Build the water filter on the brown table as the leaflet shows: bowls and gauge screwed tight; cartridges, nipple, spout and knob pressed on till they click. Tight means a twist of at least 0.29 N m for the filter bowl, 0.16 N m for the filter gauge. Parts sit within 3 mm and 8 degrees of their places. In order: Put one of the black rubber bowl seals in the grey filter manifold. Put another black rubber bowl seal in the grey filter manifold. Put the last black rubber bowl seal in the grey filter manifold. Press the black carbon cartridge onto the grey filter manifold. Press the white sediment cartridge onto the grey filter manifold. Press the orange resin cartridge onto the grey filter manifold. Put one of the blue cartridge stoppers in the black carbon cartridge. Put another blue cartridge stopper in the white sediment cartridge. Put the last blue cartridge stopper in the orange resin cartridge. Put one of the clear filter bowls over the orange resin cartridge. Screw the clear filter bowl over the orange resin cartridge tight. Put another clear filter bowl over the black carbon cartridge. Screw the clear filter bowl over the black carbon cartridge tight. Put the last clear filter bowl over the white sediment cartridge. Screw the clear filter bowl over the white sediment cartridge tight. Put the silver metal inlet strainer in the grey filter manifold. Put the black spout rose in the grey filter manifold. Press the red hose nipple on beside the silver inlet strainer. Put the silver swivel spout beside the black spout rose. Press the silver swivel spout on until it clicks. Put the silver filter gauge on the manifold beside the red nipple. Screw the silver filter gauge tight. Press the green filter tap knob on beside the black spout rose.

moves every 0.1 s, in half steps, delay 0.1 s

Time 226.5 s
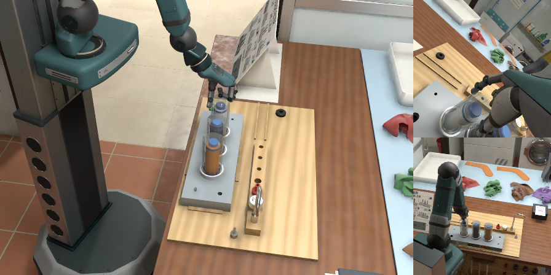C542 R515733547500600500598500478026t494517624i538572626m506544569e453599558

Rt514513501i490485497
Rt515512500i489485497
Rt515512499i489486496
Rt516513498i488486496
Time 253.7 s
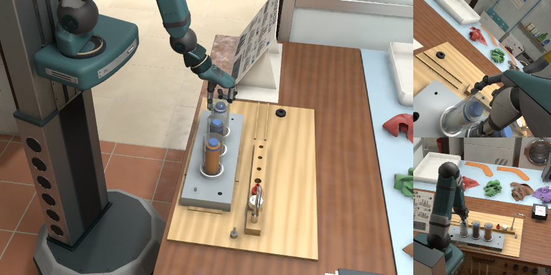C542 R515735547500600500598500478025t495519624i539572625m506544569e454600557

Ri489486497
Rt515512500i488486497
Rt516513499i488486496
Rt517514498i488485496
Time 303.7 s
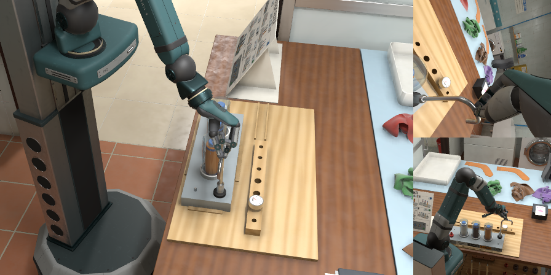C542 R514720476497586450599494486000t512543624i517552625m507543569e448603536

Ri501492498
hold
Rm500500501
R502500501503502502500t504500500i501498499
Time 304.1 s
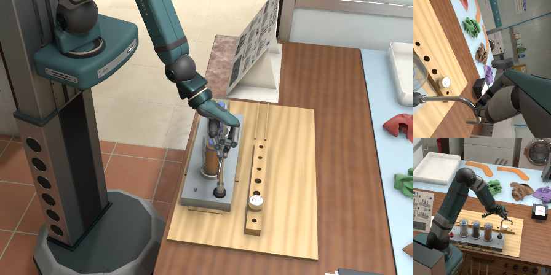C542 R514720476497586450599494486000t512543624i516552626m507544570e448603536

R505474499506504501500t504484502i499516502m500500503
R519460495513508501500t503471502i498530501m499500503
R531458495522514499500t501468500i498533500m499500503
R539470493528520500500t500478499i499523497m500500502
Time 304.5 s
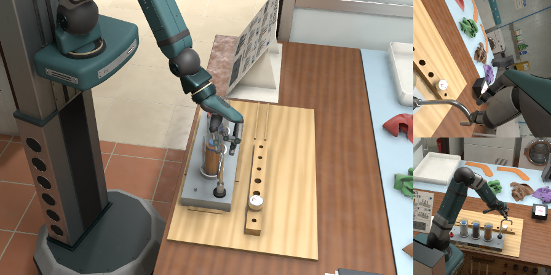C542 R516715476495590456598496481018t515523626i515570628m506543573e446601538

R543484490529522498500
R543494490528522500500i500504499
R541498494528524500500
R541502494528524500500
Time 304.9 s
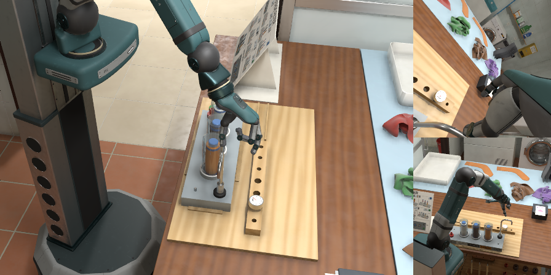C542 R525712475490597476594502466042t515508625i515586625m506543574e449603537

R542506492525524501500
R542514492524524503500
R542522492524526503500
R541542494521524503500
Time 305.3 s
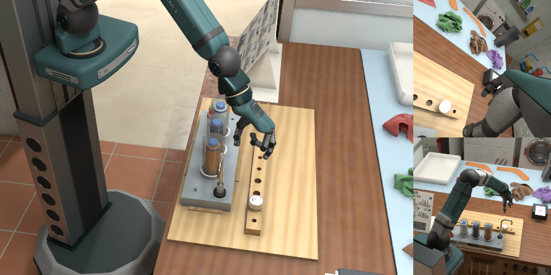C542 R533714474486599497586511450043t515507624i515586625m506543574e455608533

R536566493520522502500
R526588495513516501500
R513602498506508501500
R503606499
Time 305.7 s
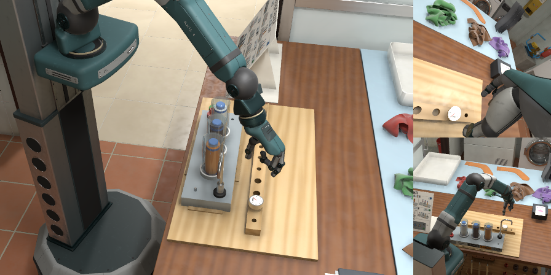C542 R540729473484598512578519441043t515507624i515586625m506543574e464620527

R500606500
R498592499
R500576500
R500546500
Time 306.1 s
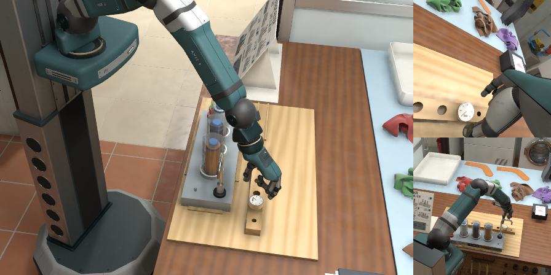C542 R540750473484598512578520441043t515507624i515586625m506543574e471632522

hold
hold
hold
R496520500500502500500t500503500i500497500
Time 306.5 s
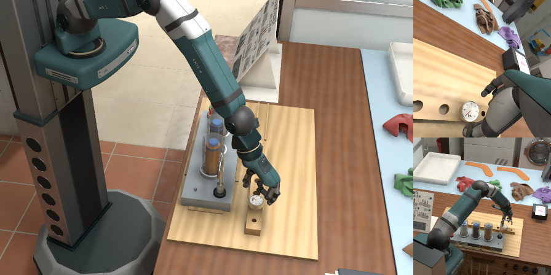C542 R540754474484598512578519441043t515507624i515586625m506543574e473635520

R494538499t500505500i500495500
R496546500t500505500i500495500
R500538500t500504500i500495500
R500522500t500503500i500495500
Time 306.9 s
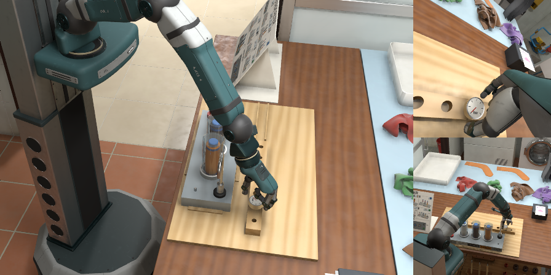C542 R539761473484598512578520440036t515512624i515581625m506543574e474639519

R500508500t500503500i500495500
Rt500498500i500495500
Ri500495500
Ri500495500
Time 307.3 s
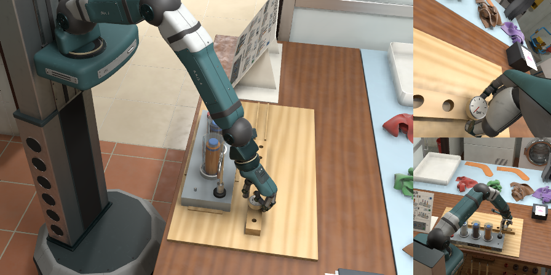C542 R539763473485598512578519440031t515513625i515575625m506543574e475641519

Ri500495500
Rt500501500i500499500
Rt501509500i501493499m500500499
Rt501519498i502484496m500500497
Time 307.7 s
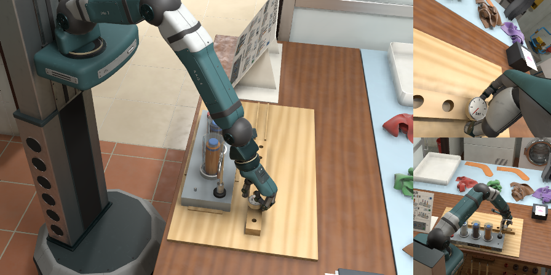C542 R539763473485598512578519440031t515512624i515572626m507543574e475641519

Rt502527494i503475492
Rt502525493i504474491m500500497
Rt502527493i504471490m500500497
R499498502m500500497
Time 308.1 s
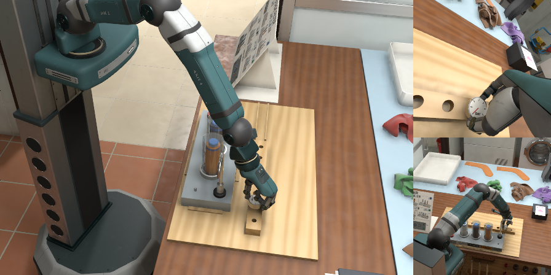C542 R539763473485598512578519440022t516520624i516570625m507543571e475641519

R499484502m500500497
R501470505500500500500m500500497
R514462527500496500500
R529464554500490500500i505471490m500500497
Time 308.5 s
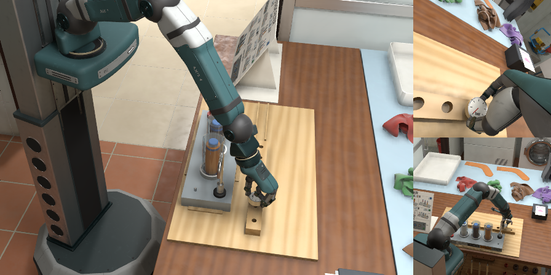C542 R539759474485598512578519440022t516520624i514569625m507544567e474639519

R545474577500484500500
R554486594500480500500
R557492601500478500500t501527493m500501498
R557494605500478500500
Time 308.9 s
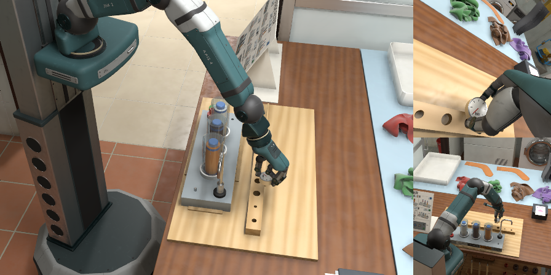C542 R549754491484598510585519450022t516520624i514569625m507544565e477635527

R551494607501480498500
R543494609499480497500
R528494614499480497500
R510494617501480498500
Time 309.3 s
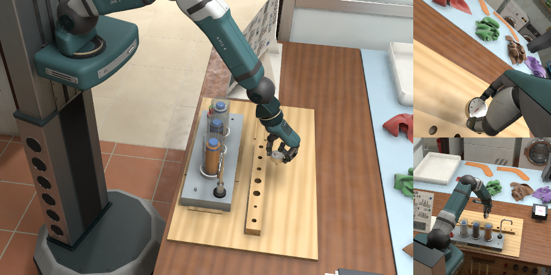C542 R558753512483598507591518463022t515520624i514569625m507545563e481634537

R488494616500482500500
R467494611500482500500
R448494604500484500500
R436494597500486500500
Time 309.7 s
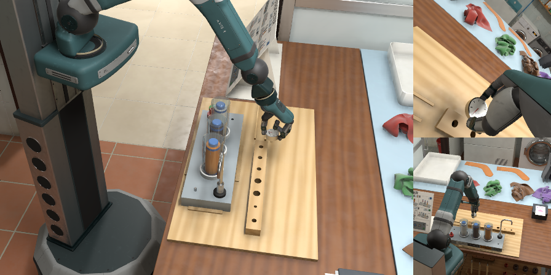C542 R554752535483599504596517476022t515520624i514569625m507545563e481628548

R428494592500486500500
R423496587500486500500
R422500586500484500500
R425504581500484500500
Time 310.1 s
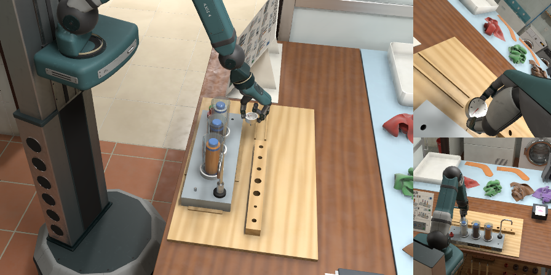C542 R539751553484599502598516486022t515520624i514569625m507545563e477619557

R437514568500486500500
R457522549502490501500
R477520528
hold
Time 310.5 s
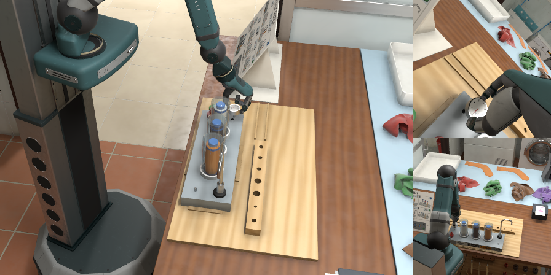C542 R528754565484599501599516495022t515520624i514569625m507545563e474616564

hold
hold
hold
Rt500527493
R502502501
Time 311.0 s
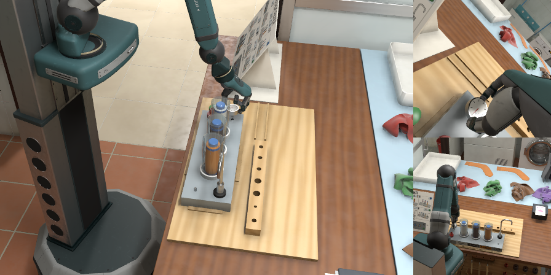C542 R527755566484599501599516495022t515520624i514569625m507545563e475616564

R504506500500498500500
R504508500
R503510499500498500500
R500512500
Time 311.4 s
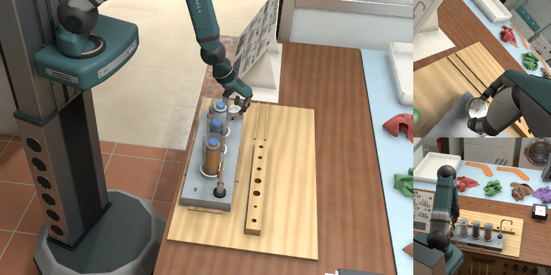C542 R528756566484599501599516496022t513520624i514569625m507545563e476617564

R500512500
R500512500500500500500t503523494i505474491m500501499
R500514500t503520495i504478493
R500500500t504523495i504476492
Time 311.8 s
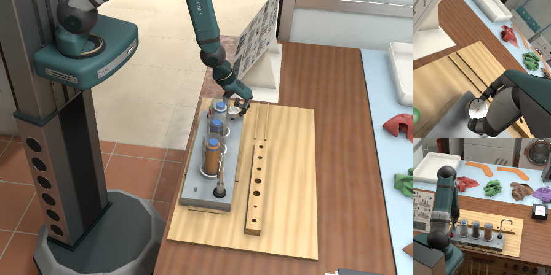C542 R528758566484599500599516496023t512519624i516568625m507545563e477619564

Rt505526494i503476492
R500494500
hold
Rt504525494
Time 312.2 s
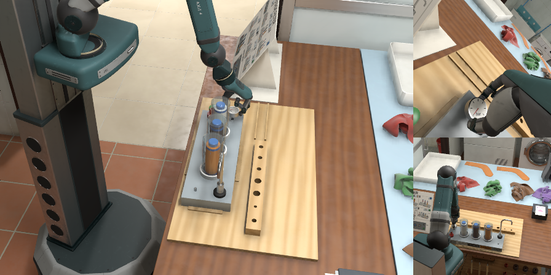C542 R528758566484599500599516496023t513519624i517568625m507545562e477619564

hold
Rt504520496i501480494
R498502499t504512498i500487497m500500499
R500504500i500488497
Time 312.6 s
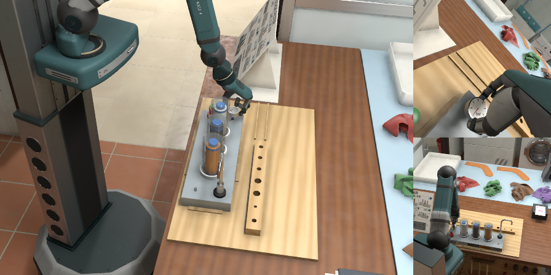C542 R528758566484599500599516496023t515519624i516568625m507546562e477619564

R500506500t502512498
R500506500m500500501
R500506500
R500506500
